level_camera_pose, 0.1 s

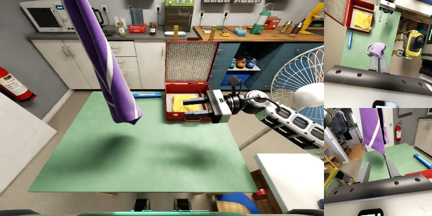R 88 284 250, -98 17 4, 4 -1 100, 44. L -169 -15 269, 42 91 0, 0 0 -100, 3. Base. Head 0 49. Camera 526, 0 75 66, 100 0 0
R522571312402517504504499600044 L458496317542591500500500400003 B500500500 E500500

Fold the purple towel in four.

L458496317542591500500500400000
